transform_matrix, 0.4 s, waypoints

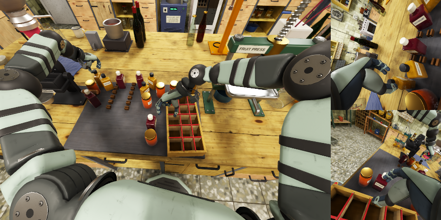R 402 72 179, -38 -3 -92, 1 100 -3, 54, tips 13 6 105, 20 73 105, 5 73 105, -8 34 56. L 611 543 174, 3 22 -97, -98 22 2, 37, tips 13 -15 105, 20 -63 105, 6 -64 105, -8 -34 55. Base. Head 13 56. Camera 125 19 621, 55 12 -83, 22 -98 0
right matrix: -0.924 0.005 -0.382 0.402 0.016 1.000 -0.025 0.072 0.382 -0.030 -0.924 0.179; gripper: 0.054; thumb: 0.013 0.006 0.105; index: 0.020 0.073 0.105; middle: 0.005 0.073 0.105; ring: -0.008 0.034 0.056
left matrix: -0.215 -0.976 0.033 0.611 -0.951 0.217 0.221 0.543 -0.223 0.016 -0.975 0.174; gripper: 0.037; thumb: 0.013 -0.015 0.105; index: 0.020 -0.063 0.105; middle: 0.006 -0.064 0.105; ring: -0.008 -0.034 0.055
base: 0.000 0.000 0.000
head: 0.222 0.971

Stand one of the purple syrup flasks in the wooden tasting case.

right matrix: -0.885 -0.114 -0.452 0.398 -0.102 0.993 -0.052 0.152 0.455 0.000 -0.891 0.157; ring: -0.008 0.034 0.055
left matrix: -0.109 -0.994 0.032 0.637 -0.961 0.113 0.252 0.582 -0.254 -0.003 -0.967 0.170; gripper: 0.036; ring: -0.008 -0.034 0.054
